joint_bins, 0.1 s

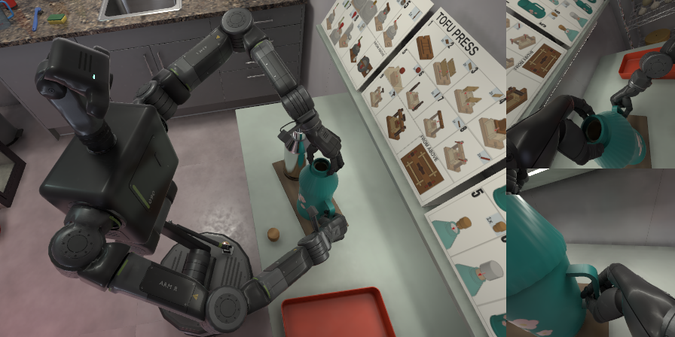R joints 64 11 -89 58 -78 21 -160, 550 120 897, -25 66 -71, 94 35 0, 0, tips 14 45 119, 26 48 125, 4 47 125, -10 42 60, -22 40 55. L joints 116 49 -119 107 80 -46 41, 507 185 1093, -1 0 -100, -92 40 0, 47, tips 15 -15 124, 25 -77 125, 6 -77 125, -10 -43 56, -22 -42 51. Torso joints 386. Base. Camera 444 -368 1849, -15 56 -82, 98 17 -7

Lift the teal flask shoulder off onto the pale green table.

128 128 128 128 128 128 128 0 127 127 127 128 130 128 128 129 128 128 128 128 128 128 128 128 119 129 130 117 104 172 86 128 128 128 128 128 128 128 128 128 128 128 128 128 128 128 128 128 128 128
